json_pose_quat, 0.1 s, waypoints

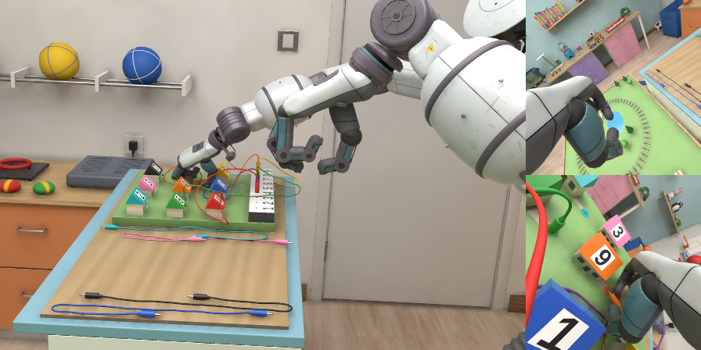R 882 -578 44, 3 -41 -91, 100 9 0, 11, tips 24 36 133, 26 81 135, 8 54 92. L 519 450 406, 0 0 -100, -100 1 0, 8, tips 24 -39 133, 26 -79 135, 9 -54 93. Base. Camera 508 1424 688, 8 -96 -28, -99 -10 5
{"right": {"position": [0.882, -0.578, 0.044], "rotation": [0.153, 0.661, 0.721, -0.142], "gripper": 0.011, "thumb": [0.024, 0.036, 0.133], "index": [0.026, 0.081, 0.135], "middle": [0.008, 0.054, 0.092]}, "left": {"position": [0.519, 0.450, 0.406], "rotation": [0.000, -0.705, 0.709, -0.002], "gripper": 0.008, "thumb": [0.024, -0.039, 0.133], "index": [0.026, -0.079, 0.135], "middle": [0.009, -0.054, 0.093]}, "base": [0.000, 0.000, 0.000]}

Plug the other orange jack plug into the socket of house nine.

{"right": {"position": [0.883, -0.578, 0.044], "rotation": [0.156, 0.663, 0.717, -0.144], "gripper": 0.004, "thumb": [0.024, 0.041, 0.133], "index": [0.026, 0.076, 0.135], "middle": [0.008, 0.054, 0.093]}, "left": {"rotation": [0.000, -0.702, 0.712, -0.002], "thumb": [0.024, -0.038, 0.133], "middle": [0.008, -0.055, 0.092]}}
